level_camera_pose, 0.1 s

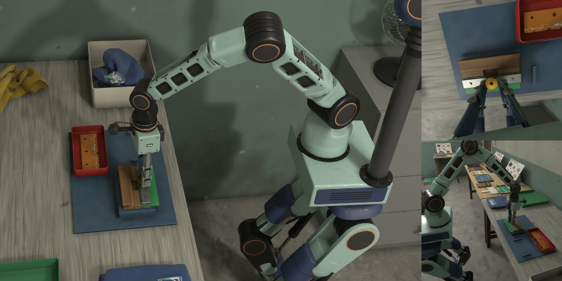R -85 1286 1347, 0 100 0, -33 0 95, 29. Base. Camera 1365, 5 65 76, 100 -8 0
R479821587500600500467500595029 B500500500

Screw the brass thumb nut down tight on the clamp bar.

R478822587500600500497500600020
